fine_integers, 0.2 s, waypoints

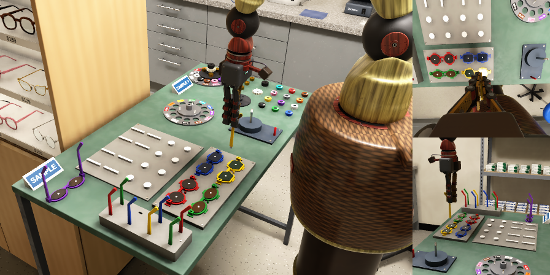R 377 -68 162, 3 0 -100, -42 -91 -1, 3. Base. Camera 378 920 754, 6 -83 -55, -100 -9 3
37653,-6800,16241,-30602,6748,-379,259,0,0,0

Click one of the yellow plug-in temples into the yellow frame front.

35861,-9132,16120,-30665,6799,-246,0,-2,-4,2
